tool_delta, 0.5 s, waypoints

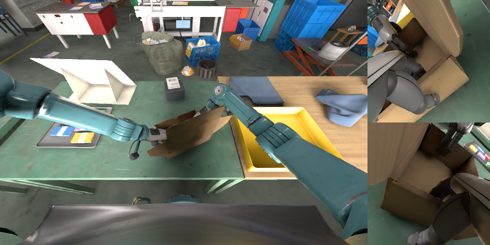R 92 557 360, 8 99 -10, -96 5 -26, 72, tips 15 3 124, 21 90 125, 4 90 125. L -101 538 254, 0 100 0, -89 0 -45, 11, tips 15 -36 123, 20 -61 124, 5 -63 123. Base. Head 0 54. Camera 1377, 0 81 58, 100 0 0

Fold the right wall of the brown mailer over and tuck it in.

R501499510503502501504t500500500m499508503 L499500500500500500489t504470487i499523492m500509497 B500500500 E499500
